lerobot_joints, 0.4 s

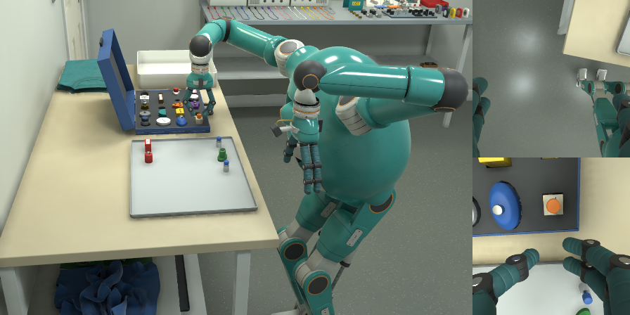R joints 87 87 -53 128 -81 91 72, 395 -262 87, 1 0 -100, -99 15 -1, 24, tips 0 -21 146, 12 20 147, -12 20 147. L joints 73 129 -39 120 -56 90 -67, 325 425 212, 1 0 -100, 0 -100 0, 126, tips 0 75 145, 12 -74 147, -12 -74 147. Torso joints 418. Base. Camera 825 1433 827, -28 -84 -46, -95 30 4
{"right_j1.pos": 86.5, "right_j2.pos": 86.8, "right_j3.pos": -52.9, "right_j4.pos": 128.1, "right_j5.pos": -81.1, "right_j6.pos": 91.5, "right_j7.pos": 72.2, "right_grip.pos": 19, "right_thumb_x.pos": 0.0, "right_thumb_y.pos": -21.5, "right_thumb_z.pos": 145.7, "right_index_x.pos": 11.5, "right_index_y.pos": 20.0, "right_index_z.pos": 146.9, "right_middle_x.pos": -11.5, "right_middle_y.pos": 19.9, "right_middle_z.pos": 146.8, "left_j1.pos": 73.1, "left_j2.pos": 128.5, "left_j3.pos": -38.5, "left_j4.pos": 119.7, "left_j5.pos": -56.4, "left_j6.pos": 90.2, "left_j7.pos": -67.2, "left_grip.pos": 100, "left_thumb_x.pos": 0.0, "left_thumb_y.pos": 75.1, "left_thumb_z.pos": 145.4, "left_index_x.pos": 11.5, "left_index_y.pos": -74.1, "left_index_z.pos": 146.5, "left_middle_x.pos": -11.5, "left_middle_y.pos": -74.1, "left_middle_z.pos": 146.5, "t1.pos": 418.5, "forward.pos": 0.0, "left.pos": 0.0, "turn_left.pos": 0.0}

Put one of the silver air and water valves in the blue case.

{"right_j1.pos": 94.5, "right_j2.pos": 69.0, "right_j3.pos": -57.0, "right_j4.pos": 132.7, "right_j5.pos": -82.6, "right_j6.pos": 95.2, "right_j7.pos": 94.2, "right_grip.pos": 19, "right_thumb_x.pos": 0.0, "right_thumb_y.pos": -21.6, "right_thumb_z.pos": 145.7, "right_index_x.pos": 11.5, "right_index_y.pos": 20.2, "right_index_z.pos": 146.8, "right_middle_x.pos": -11.5, "right_middle_y.pos": 19.5, "right_middle_z.pos": 146.8, "left_j1.pos": 72.9, "left_j2.pos": 128.3, "left_j3.pos": -38.7, "left_j4.pos": 119.9, "left_j5.pos": -56.6, "left_j6.pos": 89.9, "left_j7.pos": -67.1, "left_grip.pos": 100, "left_thumb_x.pos": 0.0, "left_thumb_y.pos": 75.2, "left_thumb_z.pos": 145.4, "left_index_x.pos": 11.5, "left_index_y.pos": -74.1, "left_index_z.pos": 146.5, "left_middle_x.pos": -11.5, "left_middle_y.pos": -74.1, "left_middle_z.pos": 146.5, "t1.pos": 419.9, "forward.pos": 0.0, "left.pos": 0.0, "turn_left.pos": 0.0}
